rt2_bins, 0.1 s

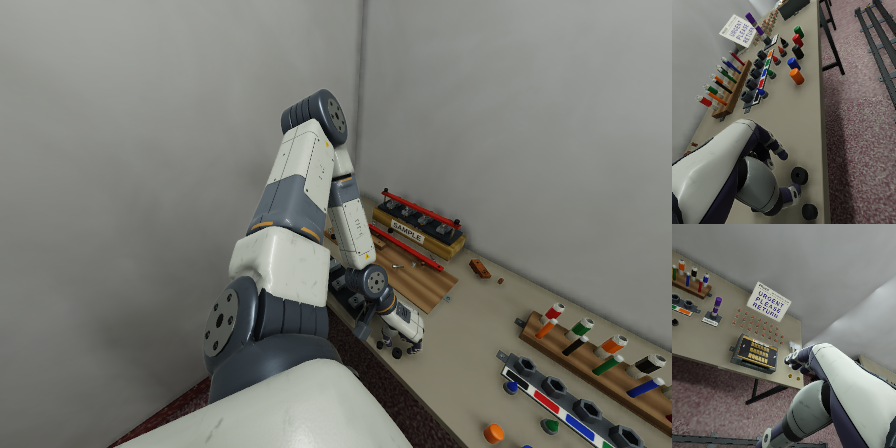R 339 -498 433, 0 0 -100, 100 0 0, 96, tips 15 -12 123, 21 106 124, 4 106 125, -13 107 122, -28 104 102. L 336 265 38, 1 0 -100, -73 68 0, 21, tips 15 -22 124, 15 -72 126, 6 -44 74, -10 -40 66, -21 -39 60. Base. Head 67 36. Camera 84 80 609, 32 74 -59, 92 -40 0

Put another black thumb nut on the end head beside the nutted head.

0 128 128 128 128 128 128 0 128 128 128 128 128 128 128 128 128 128 128 128 128 128 128 127 128 123 128 128 128 199 128 128 128 128 128 128 128 128 128 128 128 128 128 128 128 128 128 128 128 128
